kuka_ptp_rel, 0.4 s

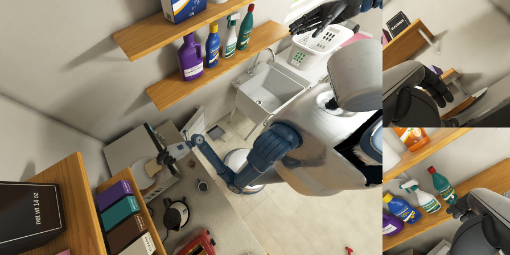R joints 90 92 -28 138 -64 76 -70, 405 -266 1631, 23 83 -51, 89 -39 -24, 136, tips 21 -16 175, 30 149 177, 6 149 178, -18 150 173, -40 147 146. L joints -12 15 25 132 -65 -80 56, 402 733 1209, 2 84 -54, 0 -54 -84, 34, tips 21 -39 176, 33 -94 178, 9 -94 177, -14 -57 94, -31 -55 84. Torso joints 563. Camera 96 606 2054, 42 -18 -89, -56 -82 -10

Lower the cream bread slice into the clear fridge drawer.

R: PTP_REL {A1 -0.01, A2 0.05, A3 -0.01, A4 -0.01, A5 0.03, A6 -0.04, A7 -0.05}
L: PTP_REL {A1 0.20, A2 0.86, A3 1.92, A4 -1.28, A5 1.78, A6 1.25, A7 0.20}
L: GRIP(34.8)
